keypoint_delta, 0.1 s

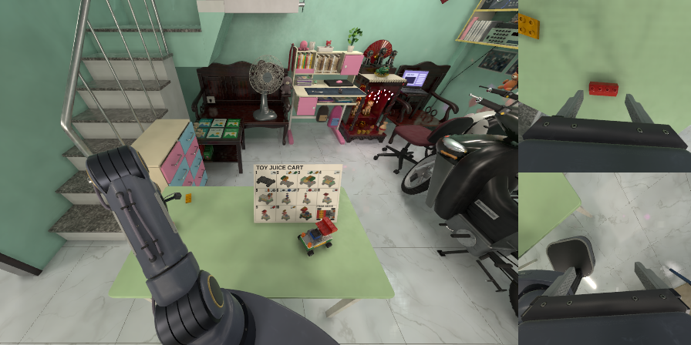R 504 491 -33, 0 100 1, 87 1 -50, 110. L -423 728 436, 1 100 0, 49 -1 -87, 78. Base. Camera 1506, 0 68 74, 100 0 0

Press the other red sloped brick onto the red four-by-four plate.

R500500500 L495503500499500502499499502 B500500500
